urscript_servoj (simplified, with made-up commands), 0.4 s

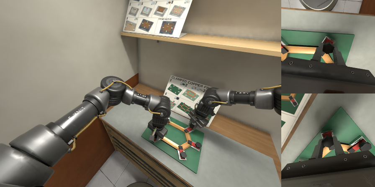R joints 96 36 -127 94 -57 3 -150, 531 -324 74, 0 0 -100, -90 -44 0, 30. L joints 86 -11 -109 86 -72 -2 149, 431 -60 74, 0 0 -100, 61 79 0, 30. Torso joints 846. Base. Camera 134 9 690, 76 8 -65, 10 -99 0
right: servoj([1.6743, 0.6328, -2.2100, 1.6364, -0.9889, 0.0448, -2.6093])
right: rq_move(185)
left: servoj([1.5015, -0.1893, -1.9041, 1.5013, -1.2501, -0.0426, 2.6037])
left: rq_move(186)
set_torso([0.846])
set_base([0.000, 0.000, 0.0000])

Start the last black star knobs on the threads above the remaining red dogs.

right: servoj([1.6617, 0.6288, -2.2117, 1.6230, -0.9807, 0.0422, -2.6162])
right: rq_move(197)
left: servoj([1.4928, -0.1913, -1.9104, 1.4902, -1.2446, -0.0475, 2.5961])
left: rq_move(197)
